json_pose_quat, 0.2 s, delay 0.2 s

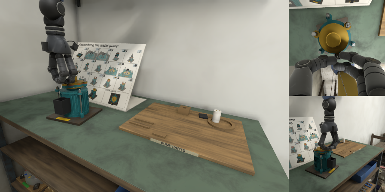R 620 -56 162, 0 0 -100, -36 -93 0, 0, tips 0 -11 158, 15 14 161, -15 1 155. Base. Camera 141 -498 303, 93 20 -30, 22 -97 4
{"arm": {"position": [0.620, -0.056, 0.162], "rotation": [0.001, -0.984, 0.181, 0.002], "gripper": 0.000, "thumb": [0.000, -0.011, 0.158], "index": [0.015, 0.014, 0.161], "middle": [-0.015, 0.001, 0.155]}, "base": [0.000, 0.000, 0.000]}

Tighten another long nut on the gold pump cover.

{"arm": {"position": [0.623, -0.053, 0.162], "rotation": [-0.001, -0.911, 0.412, 0.000], "thumb": [0.000, 0.009, 0.144], "index": [0.015, -0.009, 0.148], "middle": [-0.015, -0.008, 0.151]}}
